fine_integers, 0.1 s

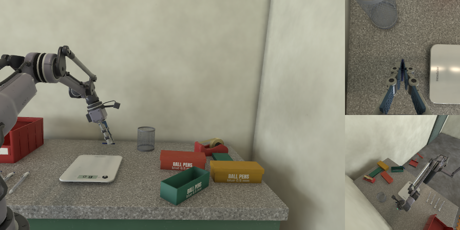R 668 -86 58, 1 -38 -92, -100 -1 0, 5. Camera -330 -278 371, 98 -7 -19, -6 -100 5
66761,-8564,5840,20210,-19973,4019,500

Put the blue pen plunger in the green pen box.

64470,-10797,9387,20730,-19511,4121,520
